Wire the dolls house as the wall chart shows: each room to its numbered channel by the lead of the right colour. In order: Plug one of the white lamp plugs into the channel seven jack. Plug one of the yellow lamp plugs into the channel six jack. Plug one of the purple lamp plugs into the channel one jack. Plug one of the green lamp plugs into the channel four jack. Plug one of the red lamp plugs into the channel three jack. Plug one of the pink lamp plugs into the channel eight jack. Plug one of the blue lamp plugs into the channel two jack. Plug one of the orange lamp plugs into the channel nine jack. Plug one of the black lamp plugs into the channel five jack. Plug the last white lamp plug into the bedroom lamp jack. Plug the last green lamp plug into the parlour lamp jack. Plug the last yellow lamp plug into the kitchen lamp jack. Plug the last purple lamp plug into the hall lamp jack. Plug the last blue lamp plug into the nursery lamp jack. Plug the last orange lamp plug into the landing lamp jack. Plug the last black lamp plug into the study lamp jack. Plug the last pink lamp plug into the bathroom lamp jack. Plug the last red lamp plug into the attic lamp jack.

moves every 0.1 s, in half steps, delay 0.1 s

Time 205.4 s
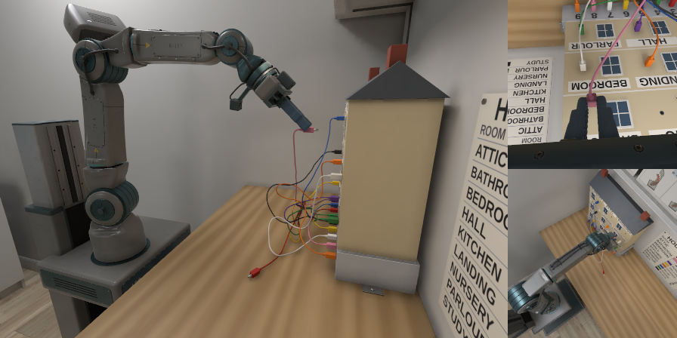C515 R531514388567571480528500596011e406475421

R527498488
R510498495
R500498500
hold
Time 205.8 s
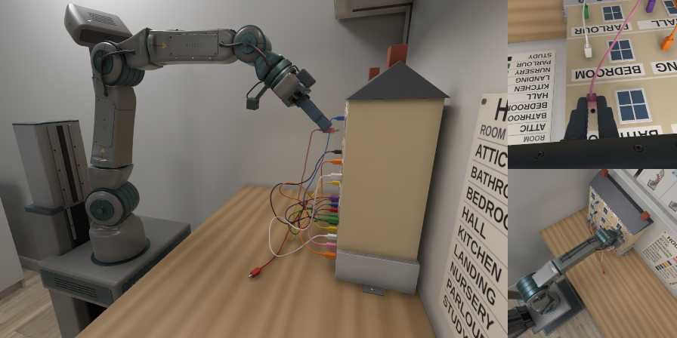C515 R538513384567571479531500595011e415477421

hold
hold
hold
hold
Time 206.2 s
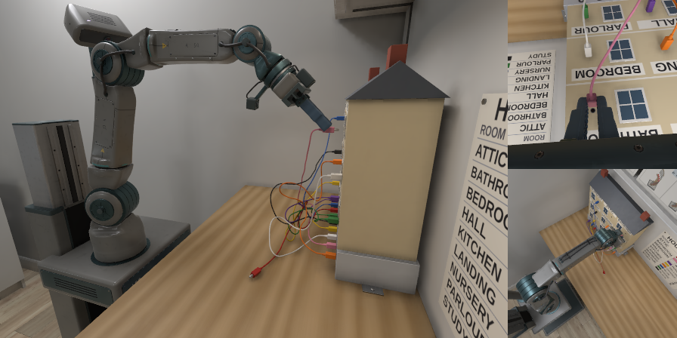C515 R538513384567571479531500595011e415477421

hold
hold
hold
hold
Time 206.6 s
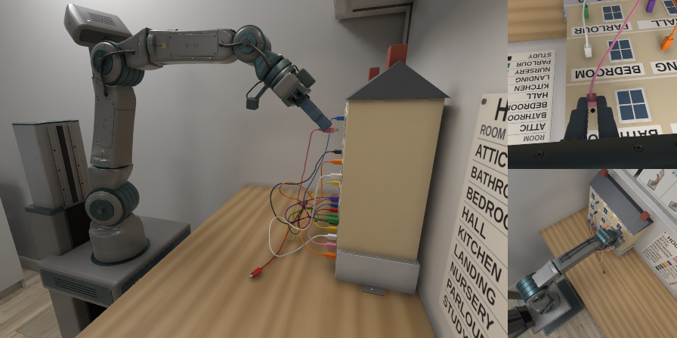C515 R538513384567571479531500595011e415477421

hold
hold
hold
hold
